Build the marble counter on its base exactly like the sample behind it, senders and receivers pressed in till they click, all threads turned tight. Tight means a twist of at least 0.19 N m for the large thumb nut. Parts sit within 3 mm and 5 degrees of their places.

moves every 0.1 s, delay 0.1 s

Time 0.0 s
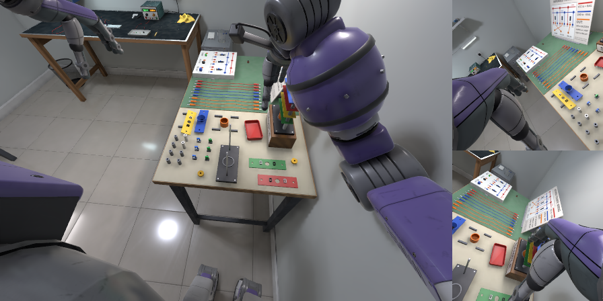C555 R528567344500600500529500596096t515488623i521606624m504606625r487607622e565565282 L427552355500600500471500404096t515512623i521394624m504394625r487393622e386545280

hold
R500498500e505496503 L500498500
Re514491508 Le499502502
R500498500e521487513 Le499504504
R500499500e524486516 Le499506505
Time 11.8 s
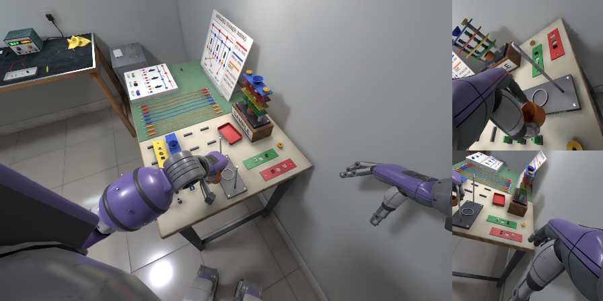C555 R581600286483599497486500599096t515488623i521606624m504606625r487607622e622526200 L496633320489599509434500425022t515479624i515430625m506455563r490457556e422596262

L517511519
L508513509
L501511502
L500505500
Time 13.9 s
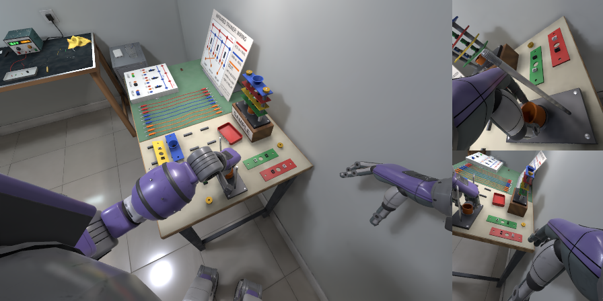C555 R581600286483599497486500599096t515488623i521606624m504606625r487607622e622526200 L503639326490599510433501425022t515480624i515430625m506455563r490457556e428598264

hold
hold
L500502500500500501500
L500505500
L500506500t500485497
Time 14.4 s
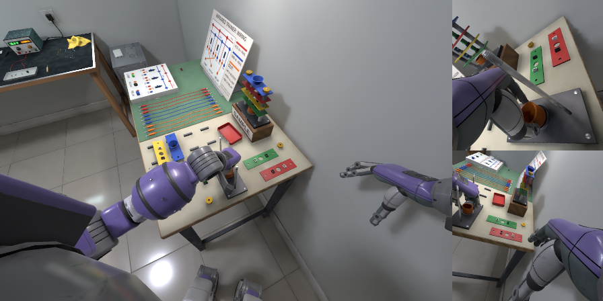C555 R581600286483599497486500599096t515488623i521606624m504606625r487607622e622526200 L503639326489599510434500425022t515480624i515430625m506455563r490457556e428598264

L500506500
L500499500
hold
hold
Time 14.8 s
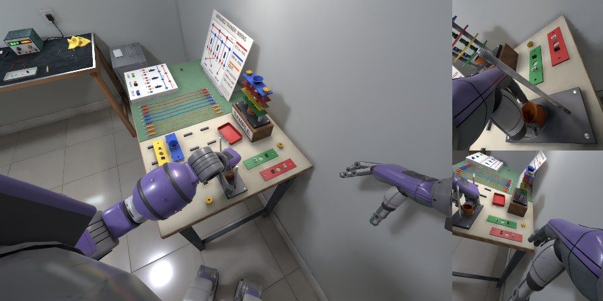C555 R581600286483598497486500599096t515488623i521606624m504606625r487607622e622526200 L503639326489599510433501425022t515480624i515430625m506455563r490457556e428598264

hold
hold
hold
L500499500
L500497500
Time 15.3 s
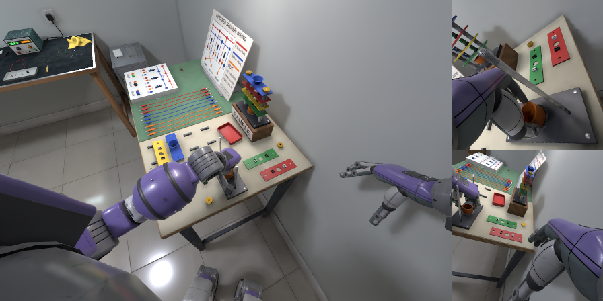C555 R581600286483599497486500599096t515488623i521606624m504606625r487607622e622526200 L503639326489599510433500425022t515480624i515430625m506455563r490457556e428598264

hold
hold
hold
L500501500
L500503500499500500500
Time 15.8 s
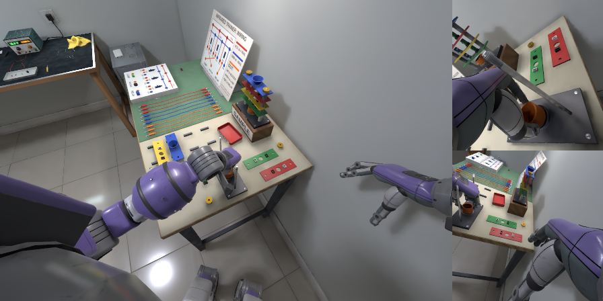C555 R581600286483599497486500599096t515488623i521606624m504606625r487607622e622526200 L503639327489599510433500425022t515480624i515430625m506455563r490457556e428598264

L500505499
L500505500
L500506500
L500499500
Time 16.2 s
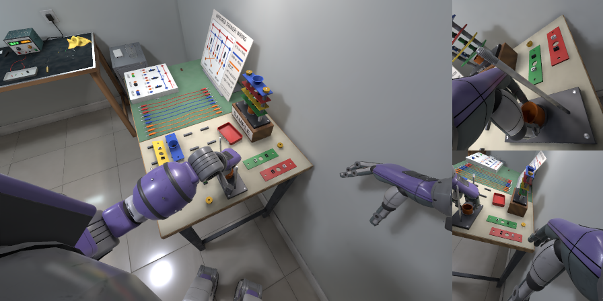C555 R581600286483599497486500599096t515488623i521606624m504606625r487607622e622526200 L503640326490599509433500425022t515480624i515431625m506455563r490457556e428598264

hold
hold
hold
hold
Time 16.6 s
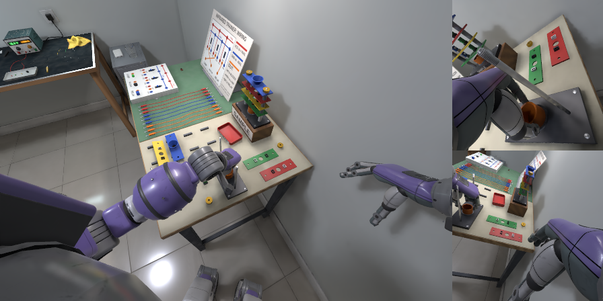C555 R581600286483598497486500599096t515488623i521606624m504606625r487607622e622526200 L503640326489599509433500425022t515480624i515431625m506455563r490457556e428598264

hold
L500498500
L500496500
hold
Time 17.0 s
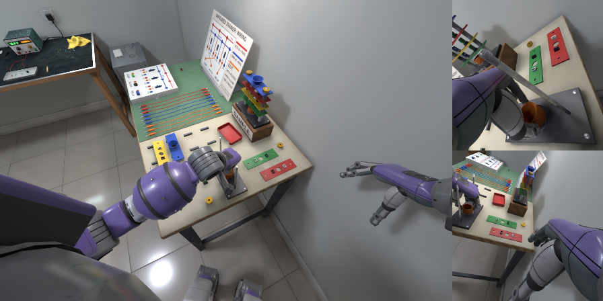C555 R581600286483599497486500599096t515488623i521606624m504606625r487607622e622526200 L503639326489599509433500425022t515480624i515431625m506455563r490457556e428598264

hold
hold
L500501501499500500500
L500502501
L500504501499500499500
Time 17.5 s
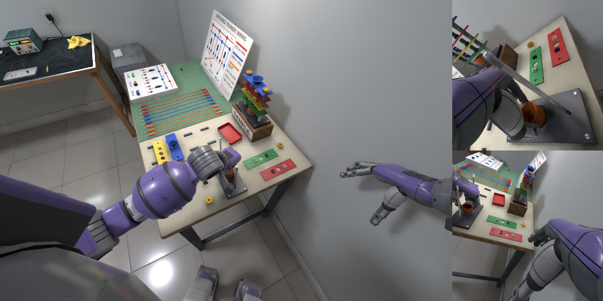C555 R581600286483599497486500599096t515488623i521606624m504606625r487607622e622526200 L503639326489599508434499425022t515480624i515431625m506455563r490457556e428598265

L500505500
L499506500
L500500500
hold
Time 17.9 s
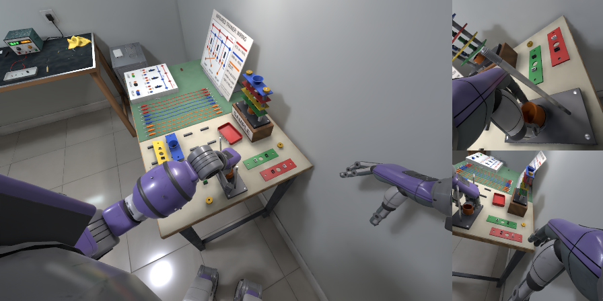C555 R581600286483599497486500599096t515488623i521606624m504606625r487607622e622526200 L503640327490599508433500425022t515480624i515431625m506455563r490457556e428598265

hold
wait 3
L500500500
L499500499
hold
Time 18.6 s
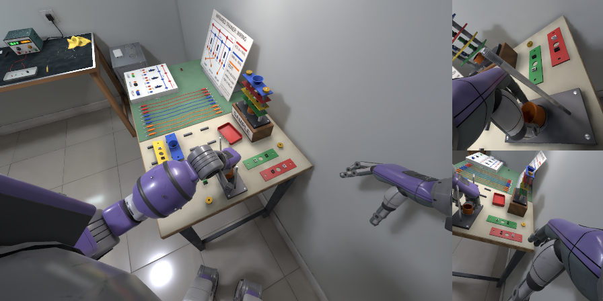C555 R581600286483599497486500599096t515488623i521606624m504606625r487607622e622526200 L503640327490599508433499425022t515480624i515431625m506455563r490457556e428598265

L499502500
L500504500
L500506500
L499506500
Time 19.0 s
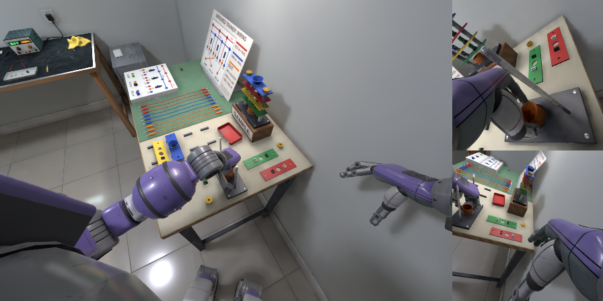C555 R581600286483599497486500599096t515488623i521606624m504606625r487607622e622526200 L503640326490599508433499425022t515480624i515431625m506455563r490457556e428598265

L500500500
hold
L499500501
hold
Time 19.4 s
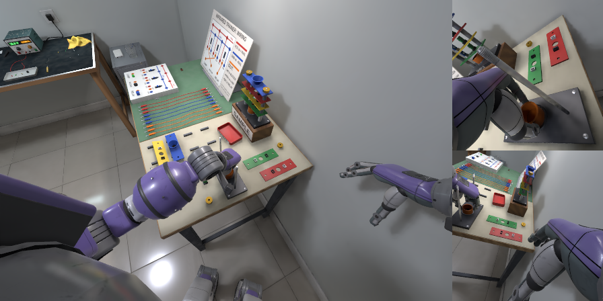C555 R581600286483598497486500599096t515488623i521606624m504606625r487607622e622526200 L503640326490599508433499425022t515480624i515431625m506455563r490457556e428598264

hold
hold
hold
L500500500
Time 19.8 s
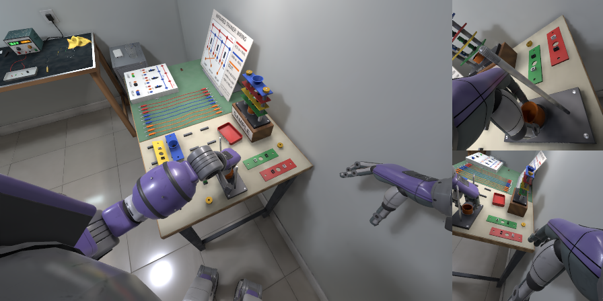C555 R581600286483599497486500599096t515488623i521606624m504606625r487607622e622526200 L503640326490599508433499425022t515480624i515431625m506455563r490457556e428598265

L500500500499500500500
L500501500498500498500
L499501501496500496500
L498501502495500495500
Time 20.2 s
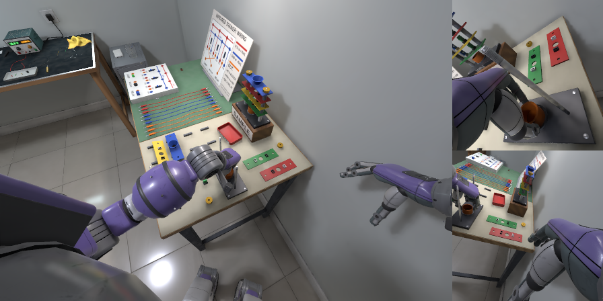C555 R581600286483599497486500599096t515488623i521606624m504606625r487607622e622526200 L503640326493600505433499425022t515480624i515431625m506455563r490457556e427598265

L498502502496500496500
L499504501497500498500
L499506501499500499500
L500500500
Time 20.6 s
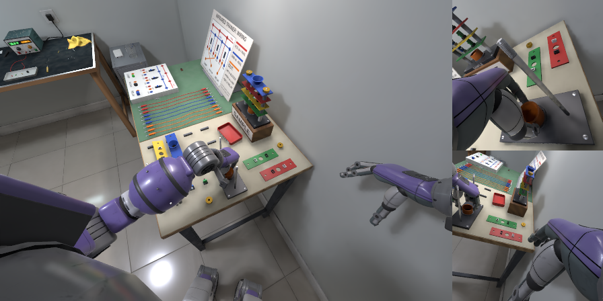C555 R581600286483599497486500599096t515488623i521606624m504606625r487607622e622526200 L503641327497600501433499426022t515480624i515431625m506455563r490457556e427597266

L499499500
hold
hold
hold
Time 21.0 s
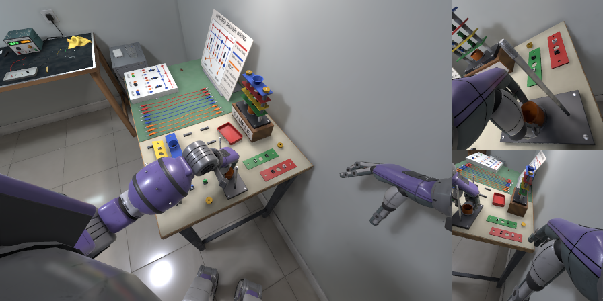C555 R581600286483598497486500599096t515488623i521606624m504606625r487607622e622526200 L503640326497600501433499425022t515480624i515431625m506455563r490457556e426597266

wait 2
L499500501
L499499501
L500499500
L501500499
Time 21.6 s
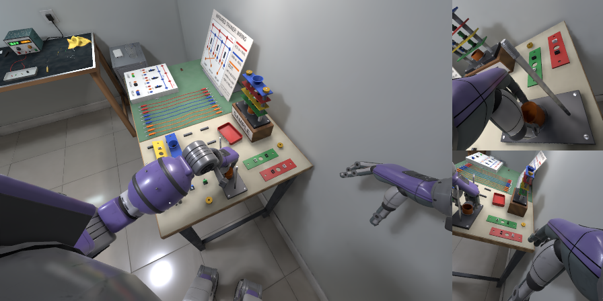C555 R581600286483599497486500599096t515488623i521606624m504606625r487607622e622526200 L502640327497600501433499425022t515480624i515431625m506455563r490457556e426597266

hold
hold
L501502500
L501505500
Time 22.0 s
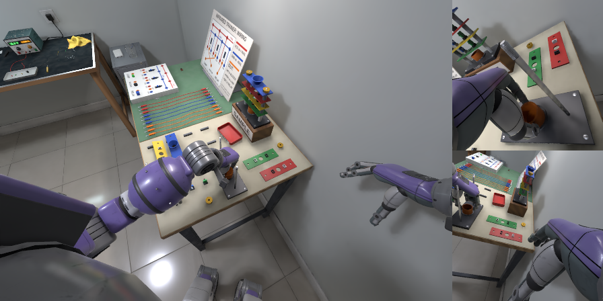C555 R581600286483599497486500599096t515488623i521606624m504606625r487607622e622526200 L503640326497600501433499425022t514480624i515431625m506455563r490457556e427597265

L500506500
hold
L500500500
hold
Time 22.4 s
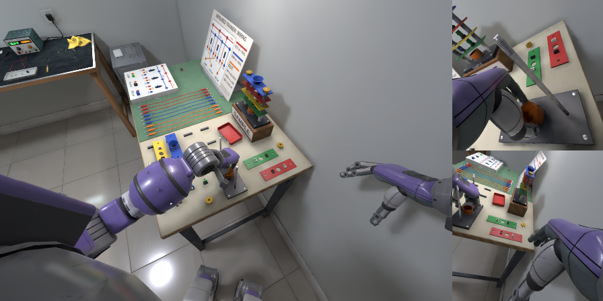C555 R581600286483599497486500599096t515488623i521606624m504606625r487607622e622526200 L503641326497600501433499425022t514480624i515431625m506455563r490457556e427597265

hold
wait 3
Lt501489499i501510498
L500501500500499500500t500497500i500503500
Lt500501500i500499500
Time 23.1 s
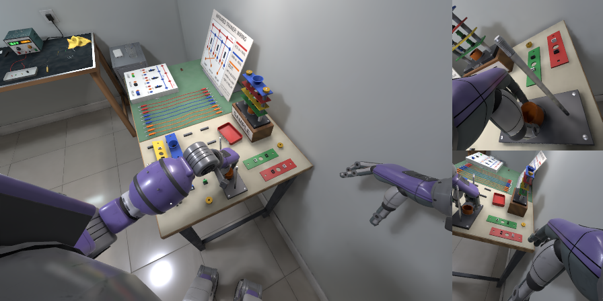C555 R581600286483599497486500599096t515488623i521606624m504606625r487607622e622526200 L503641326497600501433499425022t514480624i514430625m506455563r490457556e427597265

Lt500501500i500499500
Lt500502500i500498500
Lt500502500i500498500
Lt500506500i500492500m500501502r500501502
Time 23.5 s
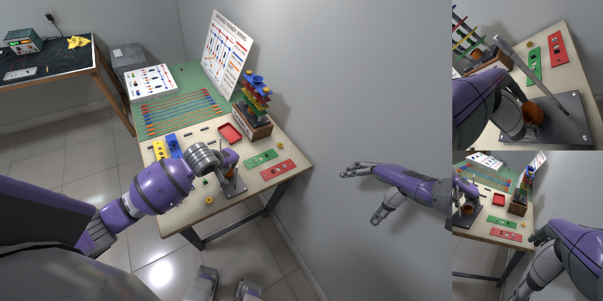C555 R581600286483599497486500599096t515488623i521606624m504606625r487607622e622526200 L503641326497600501434499425026t514483624i514428625m506455563r490457556e427597265

Lt501507500i501490500m500501506r500501505
Lt501505500r500501505
Lt501502500m500500506r500501505
L499498500t500494500i500504500m500500506r500502506
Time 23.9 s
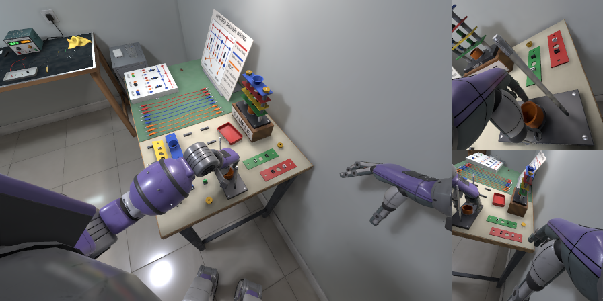C555 R581600286483599497486500599096t515488623i521606624m504606625r487607622e622526200 L503641326497600501434499425036t515489624i515418625m506456569r490458561e427597265

L498488498t500489500i500510500
L494479494500501500500t500487500i500512500
L482478483499501500500t500499500i500502500
L469484475498501498500t500496499i500505499m500500499r500500499
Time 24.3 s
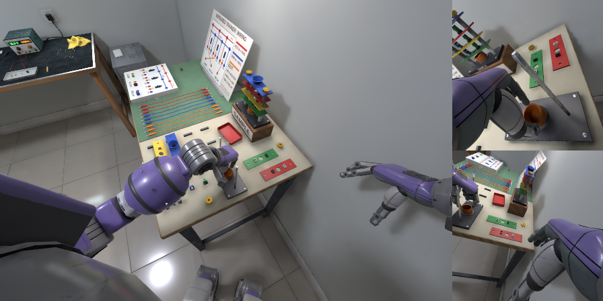C555 R581600286483598497486500599096t515488623i521606624m504606625r487607622e621526200 L500634323497600501433499425021t515478624i515427626m506456574r490460566e423596264

L455490481495500495500t501494498i501508498m500500497r500500497
L446494493493500492500t501494499i501507499
L444497506491501490500t500494499i500506499m500500497r500500497
L445497512490501489500t500495499i500505499m500500497r500500497
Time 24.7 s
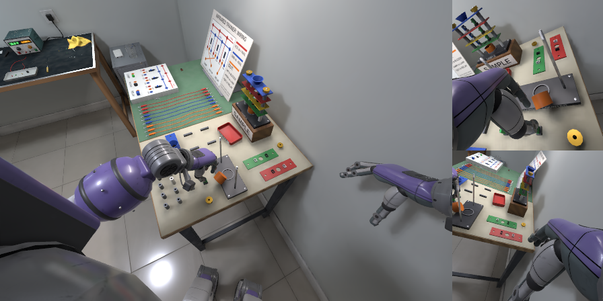C555 R581600286483598497486500599096t515488623i521606624m504606625r487607622e622526200 L480631319507599492432499426013t516473623i516434624m506456570r490460563e401584259

L445498516490500489500t499501501i499499501m500500504r500500503
L446498517490500488500t500501501i500499501m500500504e470460505
L444501518489500488500t499503502i499497502m500500504e481472504
L449506517490500488500t500498500i500502500
